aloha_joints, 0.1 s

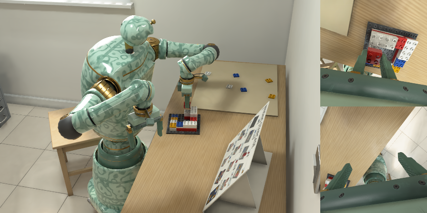R joints 152 79 -108 112 -130 148 -170, 404 -411 233, 0 0 -100, -55 -83 -1, 110. L joints 99 25 -76 125 -134 128 73, 384 64 93, 0 0 -100, 32 -95 0, 31. Torso joints 206. Base. Camera 971 -1417 1144, -37 74 -56, 91 42 -5
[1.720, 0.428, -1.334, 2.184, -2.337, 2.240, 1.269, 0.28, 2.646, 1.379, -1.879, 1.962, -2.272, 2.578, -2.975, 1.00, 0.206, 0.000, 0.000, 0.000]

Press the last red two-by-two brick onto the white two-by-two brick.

[1.718, 0.430, -1.334, 2.185, -2.339, 2.237, 1.268, 0.18, 2.645, 1.380, -1.879, 1.961, -2.271, 2.577, -2.974, 1.00, 0.206, 0.000, 0.000, 0.000]
